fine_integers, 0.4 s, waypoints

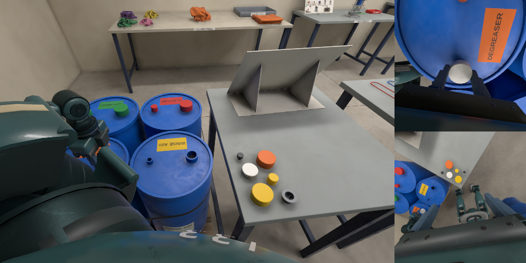R 414 46 478, 0 0 -100, 0 -100 0, 110. L 166 509 39, 0 0 -100, 82 58 0, 49. Base. Head 40 44. Camera 92 53 498, 55 46 -69, 64 -77 0
41380,4611,47777,-31412,4,-4,11000,16618,50914,3883,-14391,-27884,56,4899,0,0,0,6977,7675

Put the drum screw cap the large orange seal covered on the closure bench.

41379,4590,47777,-31410,1,-1,11000,17072,50195,6668,-14597,-27771,14,3903,-1,-8,-1,6972,7671
